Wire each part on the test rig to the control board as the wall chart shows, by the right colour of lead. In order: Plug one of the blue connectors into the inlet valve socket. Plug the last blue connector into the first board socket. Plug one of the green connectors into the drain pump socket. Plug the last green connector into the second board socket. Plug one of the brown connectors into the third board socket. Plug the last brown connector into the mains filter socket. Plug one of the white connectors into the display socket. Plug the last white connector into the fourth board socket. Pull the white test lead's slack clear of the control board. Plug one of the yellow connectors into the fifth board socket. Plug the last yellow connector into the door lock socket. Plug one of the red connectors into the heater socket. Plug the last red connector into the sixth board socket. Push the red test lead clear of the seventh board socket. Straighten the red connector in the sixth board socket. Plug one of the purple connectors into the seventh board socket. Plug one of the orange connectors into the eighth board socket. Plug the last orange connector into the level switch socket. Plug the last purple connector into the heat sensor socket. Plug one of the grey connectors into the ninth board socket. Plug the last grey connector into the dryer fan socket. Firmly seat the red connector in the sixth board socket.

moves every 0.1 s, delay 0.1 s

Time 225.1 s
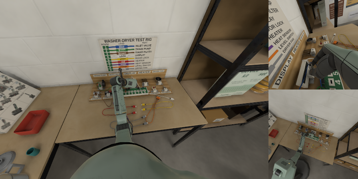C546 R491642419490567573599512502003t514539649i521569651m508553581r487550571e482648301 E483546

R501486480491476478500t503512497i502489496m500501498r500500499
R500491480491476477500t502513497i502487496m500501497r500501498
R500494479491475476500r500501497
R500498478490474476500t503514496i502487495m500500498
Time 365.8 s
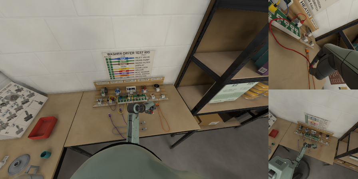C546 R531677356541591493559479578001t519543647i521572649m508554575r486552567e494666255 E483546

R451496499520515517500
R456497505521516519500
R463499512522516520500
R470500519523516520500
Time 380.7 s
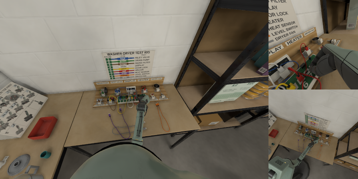C546 R514688405461567563586503550000t520549648i523563650m508552581r487549573e498664267 E483546

R487501504m500500501
R490501506t499501499
R493502509t501509497i502489496r500500501
R494503514t504518494i504479492m500500499r500499500
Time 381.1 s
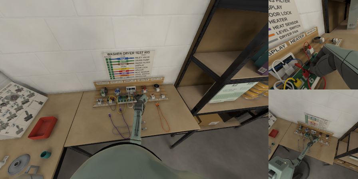C545 R509687406461567563586503550000t518549647i522564650m508553582r487550572e497664269 E483546

R496502514t504523491i505475489m500501497r500500498
R498502509m500500496r500501497
Rm500500497r500501497
R499502504t504524491i505476489m500501497r500501498
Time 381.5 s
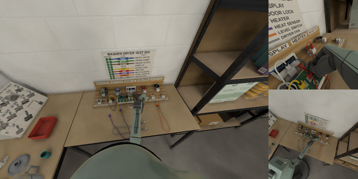C545 R508687410461567563586504550000t519550647i522562650m508553578r487550570e498663272 E483546

Rr500501498
hold
hold
R500501501500500500500
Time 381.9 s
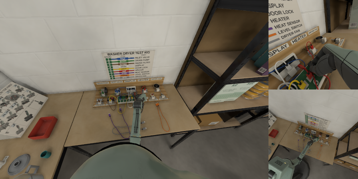C545 R508687410460567563586504550000t519550648i522562650m508554576r487552568e498663272 E483546

hold
Rt504523490
hold
R500500500
hold
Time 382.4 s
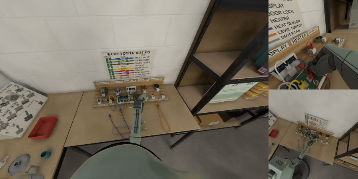C546 R508687410460567563586504550000t518550648i522562650m508554576r487552568e498663271 E483546

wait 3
Rt504519492i504479491m500500501r500500501
Rt502505497i501493496m500499505r500498505
Rt502489500i499510500m500499510r500497508
Rt501484501i497519501m499501509r500499506
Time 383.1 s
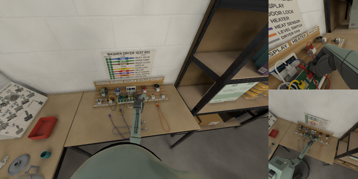C546 R508687410460567563586504550000t518550647i522563650m508553580r487550571e498663271 E483546

Rt501482502i498514501m499500507r500499507
Rt500483502i498513501m500500503
Rt500484502i498511501
Rt500485502i499511501m500499501
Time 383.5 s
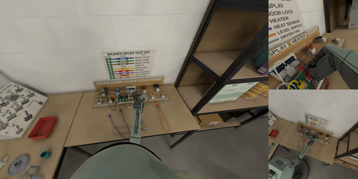C546 R508687409461567563586504550005t520539647i521573649m508553588r487548579e498663271 E483546

R497495499t499485503i498511502
R497486495i498511502
R493477488503495496500t499486502
R486472477507488489500i500499500
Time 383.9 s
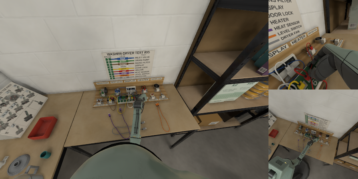C546 R508683407461567563586503551017t519533649i520584651m508553589r487548580e497664268 E483546

R480475472509483484500i501495499
R478482475510481482500t501500500i501494499
R479488479511480483500t500506499i500497499
R481492483510481484500t501515497i501491498m500500498r500500498
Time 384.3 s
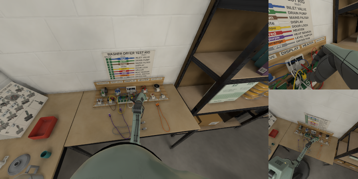C546 R500674397462569562568476569022t519525649i521579650m508552589r487548580e496667255 E483546

R483494485509483485500t500505499i500501500m500500501r500500501
R482495485508484486500t500503500i500499500m500500501r500500501
R482496485508484487500t499496501i499504501r500500501
R483497487508484487500t500499500
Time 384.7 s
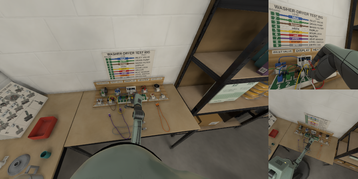C546 R492671390462570561541453579013t520533648i521577649m508552589r487548580e496667247 E483546

R483498487508485487500
R482498487508485487500t500501500
R482498487508484487500
R482499487508484487500
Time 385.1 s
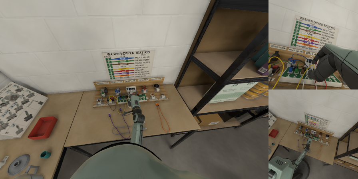C546 R485670384463570561511438578015t520532648i520579650m508552590r487548580e495667243 E483546

R481499487509484486500
R479500486509482484500
R477501485510480483500
R474501483511478481500
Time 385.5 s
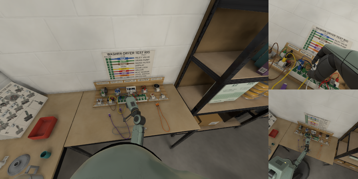C546 R476670378464571561477430567014t520532648i520579650m508552590r487548580e495667241 E483546

R472502481511476479500
R471503481512474477500
R471504481512474477500
R471505482512474478500
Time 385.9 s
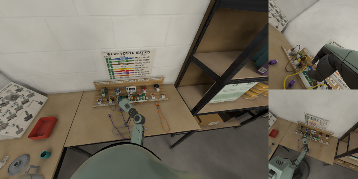C546 R464671370466571562434435538014t520532648i520579650m508552590r487548580e495667244 E483546

R471506482512474478500
R472508482512475477500
R472509482512475477500
R473512483511475477500
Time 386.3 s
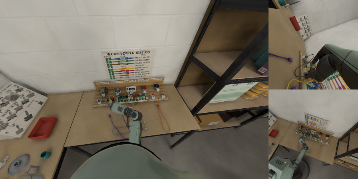C546 R452674362468570564408460498014t520532648i520579650m508552590r487548580e495667248 E483546

R475514485511475478500
R480516487509479481500
R485516490507483485500
R491515494504490491500
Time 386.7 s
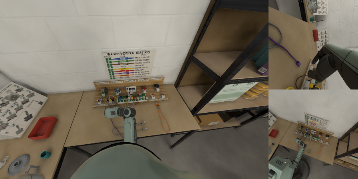C546 R442681356468569565407492463014t520532648i520579650m508552590r487548580e494667253 E483546

R495513497501496497500
R498509498
R500503499500500500500
hold
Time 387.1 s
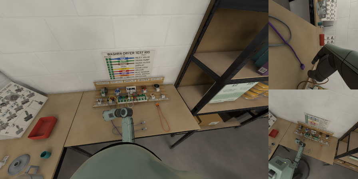C546 R440686355468569564410498457014t520532648i520579650m508552590r487548580e494667252 E483546

hold
hold
R505494503496504500500
R511489507491509499500
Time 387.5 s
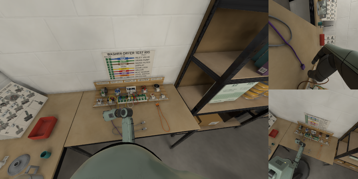C546 R441685355469571564409497459014t520532648i520579650m508552590r487548580e494667253 E483546

R514489510485516498500
R515491512480522498500
R516492513478527499500
R517492513478529499500t500501500i500499500
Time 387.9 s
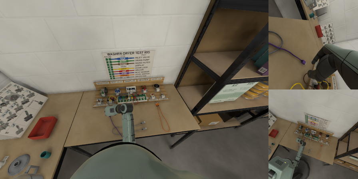C546 R449681359489587548401492491014t520532648i520579650m508552590r487548580e493666261 E483546

R517493513480530499500t500499500i500501500
R518494513482531500500t501506499i501494499m500500499r500500499
R519495513483531501500t500500501i500499500m500501500r500500499
R519495514485532502500t499500500m500500501r500500501
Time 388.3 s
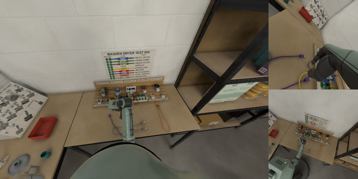C546 R458679364505598521408496539010t520535648i521576649m508553589r487548579e493664270 E483546

R519496513487533502500t500509498i501492498m500500498r500500499
R520496513489534503500t500501500i500500501m500499500r500500501
R521497513490535503500t500504499i500497499r500500499
R521497513492535504500t500496501i499504501m500500501r500500501
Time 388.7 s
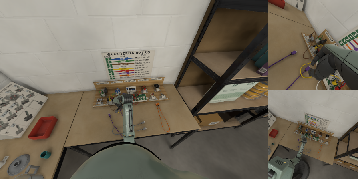C546 R466678369505600500439503579006t520538648i521574650m508552589r487548580e492662275 E483546

R521498512494535504500
R522498511496535504500
R522498511498535505500
R521498511500535506500
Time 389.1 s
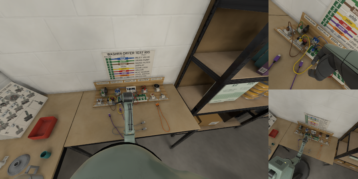C546 R476676374494600492489507599010t520536648i521576650m508552589r487548580e493662276 E483546

R521499510502535506500
R521499509503535506500
R521500509505534507500
R520500509508534507500
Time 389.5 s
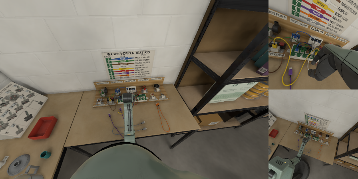C546 R485676379481598503540505592010t520536648i521576650m508552589r487548580e493662274 E483546

R520501508509534507500
R519501508511533507500
R518502509513532507500
R517503509515531508500
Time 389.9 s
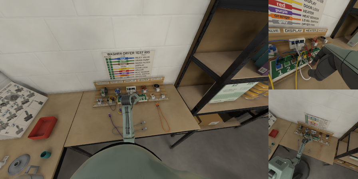C546 R493676384477593529579500561010t520536648i521576650m508552589r487548580e492664270 E483546

R516504508516530508500
R514505508517528507500
R511506509517525507500
R509507509516521506500
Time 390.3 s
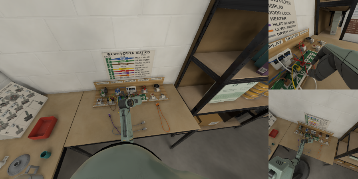C546 R500677390486579559597501523010t520535648i521576650m508552589r487548580e492665266 E483546

R507508509511514504500
R504508509505507502500
R502505506
hold
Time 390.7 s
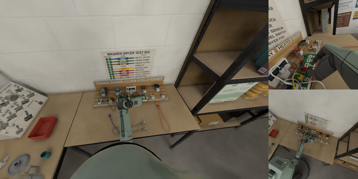C546 R502680394491572569600503509010t520536648i521576650m508552589r487548580e491664267 E483546

hold
hold
hold
R498499505t500501500
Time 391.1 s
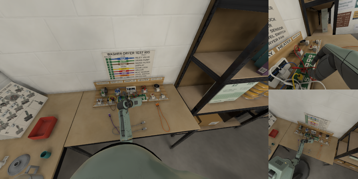C546 R502680394491572569600503509010t520536648i521576650m508552589r487548580e491664267 E483546

R495498510t500503500i500498500r500500499
R494498513t500507498i501493498m500500498r500500497
R494499514t500502500i500498500m500500501r500500499
R494500514m500500501r500500501
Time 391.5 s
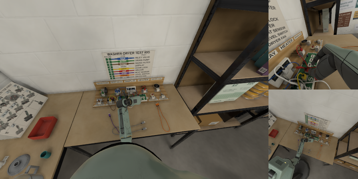C546 R500679399491572569600503509003t520540647i521572649m508552588r487548578e490663272 E483546

R495502513t501505499i501495499m500500499r500500499
R496504512t500500501i500499501m500501500r500500501
R497505509t500503499i500497499m499500500
R499503504t500510497i501490497m500500497r500501498
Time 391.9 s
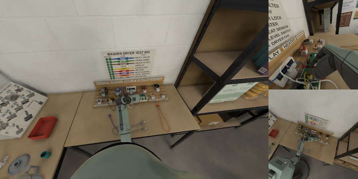C546 R498680404491572569600503509001t520541648i521571650m508553589r487548579e489661277 E483546

R500502501t499498501i499502501m500500501r500500501
R500501500t499494502i499506502r500500501
Rt499495502
Rt500502500i500502500
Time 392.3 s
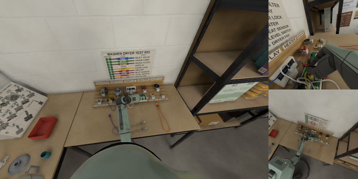C546 R498681404491572569600503509002t520542648i521572650m508553590r487549580e489661277 E483546

Rt500504501
Rt500504500
Rt500504500
Rt500505500
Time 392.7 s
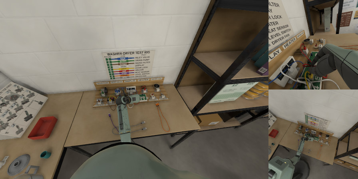C546 R498681404491572569600503509000t520545649i521573650m508553590r487549580e489661277 E483546

hold
hold
Rt500509497i501490498m500500498r500500499
Rt501517493i503482494m500499496r500500496
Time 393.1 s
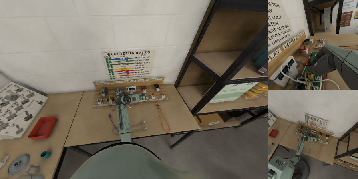C546 R498681404491572569600503509000t520549649i521573650m508553590r487549579e489661277 E483546

Rt502521491i504478492
Rt501514495i503484495m500500496r500500496
Rt500508497i501490497m500500496r500500497
R503500501t499505498i500494498m500500496r500501497
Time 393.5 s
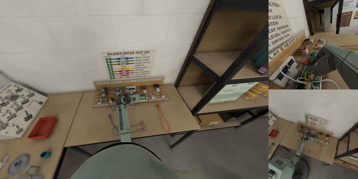C546 R498681404491572569600503509000t521550648i522570650m508552584r487549574e489661277 E483546

R505502501m500500498r500501499
R506504501
R506505501i501493498m500500501r500500501
R504507501t499508498i501492498
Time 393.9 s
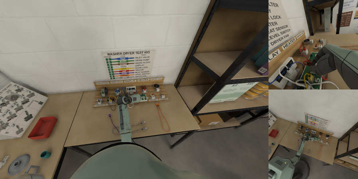C546 R500681405491572569600503509000t521550648i522571650m508552582r487550573e489661277 E483546

R502509501500500500500t499509497i501491497
R500510500t499510497i501489497m500500499r500500499
R499509500t499510496i502488496
R499510500t499511496i502487496
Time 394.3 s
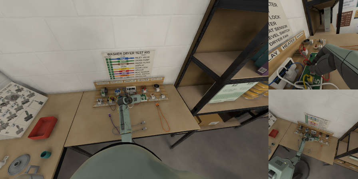C545 R501682405491571570600503509000t522551648i521571650m508552582r487549573e490662277 E483546

R500511501
Rt498513495i502486495m500501498r500501499
Rt498514495i502485495r500501498
Rt498515494i502484494m500500498
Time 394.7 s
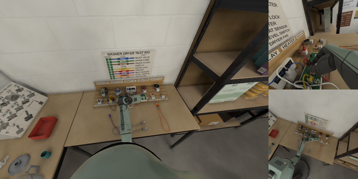C545 R501683406491571570600503509000t523551648i521570650m508553580r487550571e490662277 E483546

R499509501t498516494i503483494m500500498r500500498
R499505501
R499502501t498517493i503482493
R500500501t498510496i502486496m500500502r500500502
R500498501t497498499i501495498m500501504r500499506
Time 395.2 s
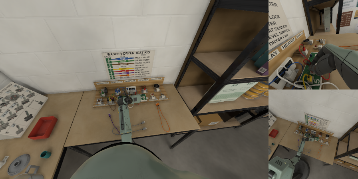C546 R501682405491572569600503509000t523551648i521570650m508553579r487550570e490662277 E483546

Rt497490500i500502500m500499508r500498508
Rt497489500i499503500m500500505r500499506
Rt498491501i499504501r500499504
Rt499497501m500500503r500500502
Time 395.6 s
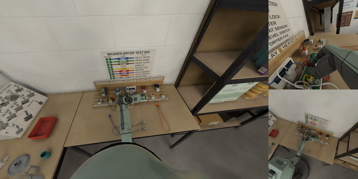C546 R501682405491572569600503509003t520541648i521572650m508553586r487549578e489661277 E483546

hold
Rt501500500i500501500
Rt501497500i500503500m500500501
Rt500497500
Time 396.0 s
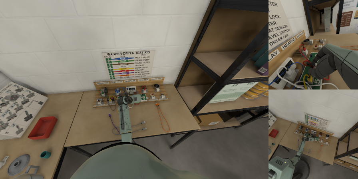C546 R501682405491572569600503509007t520538649i521574650m508553589r487548580e489661277 E483546

hold
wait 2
R500499499
R500498493
R501496487
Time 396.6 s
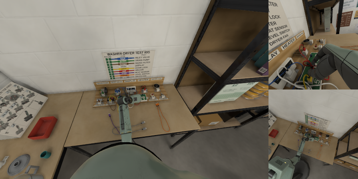C546 R501681404491572569600503509010t519536649i521576650m508553589r487548580e490662276 E483546

R502494482
R503495481
R502496482
R502497486
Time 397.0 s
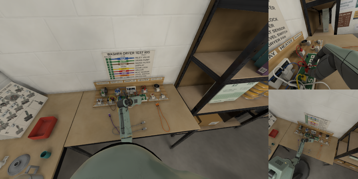C546 R502679396491572569600503509010t519536649i521576650m508553589r487548580e491664269 E483546

R501498492
hold
hold
hold
hold
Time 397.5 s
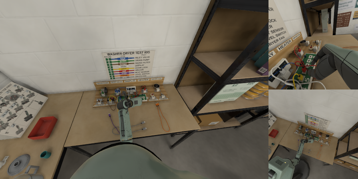C546 R502679394491572569600503509010t519536649i521576650m508553589r487548580e491664267 E483546

R496489494499499500500
R492479489496496499500
R488480488491488496500
R486485489485480494500
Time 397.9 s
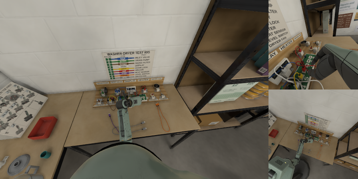C546 R499672390488577563598501518010t519536649i521576650m508553589r487548580e491664267 E483546

R484489490482474492500
R483491491482471492500t500501500i500499500
R481494491483470492500t500498500i499502500
R480495491485468491500t500496500i499504500
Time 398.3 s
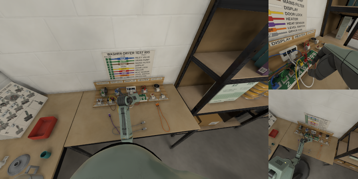C546 R491669384478592533583499556009t519536649i521576650m508553589r487548580e491663272 E483546

R479496491487466491500
R478497491488465492500
R478498490490465492500
R478500490492465493500
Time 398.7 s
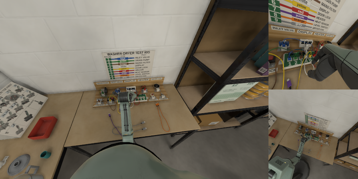C546 R481668378482598505543503590015t519532649i520580650m508553589r487548580e491662277 E483546

R478500490495464493500
R478501489497464493500
R478502488498464494500
R477502488500463494500
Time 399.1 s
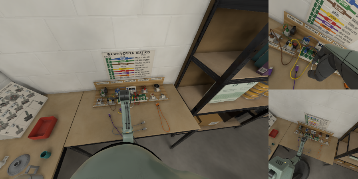C546 R472669373495600493490507599015t519532649i520580650m508553589r487548580e491661279 E483546

R477503488503463495500
R478504488504464496500
R479504487506465496500
R479505486509465496500
